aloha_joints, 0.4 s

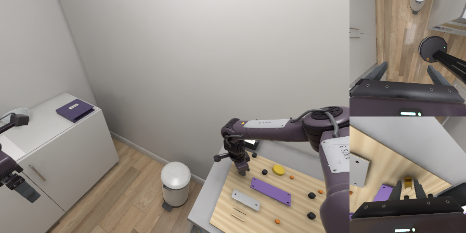R joints 82 51 -123 75 -66 -13 39, 453 -474 38, -9 -38 -92, 98 -21 -1, 33. L joints 145 46 -139 111 -73 31 98, 452 271 351, 0 0 -100, -71 -70 1, 110. Torso joints 879. Base. Camera 137 -28 740, 73 -25 -64, -32 -95 0
[2.528, 0.810, -2.433, 1.942, -1.271, 0.534, 1.710, 1.00, 1.434, 0.896, -2.142, 1.301, -1.148, -0.223, 0.687, 0.30, 0.879, 0.000, 0.000, 0.000]

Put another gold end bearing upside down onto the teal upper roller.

[2.523, 0.807, -2.433, 1.938, -1.267, 0.532, 1.711, 1.00, 1.406, 1.157, -2.037, 1.247, -0.923, 0.239, 0.357, 0.30, 0.881, 0.000, 0.000, 0.000]
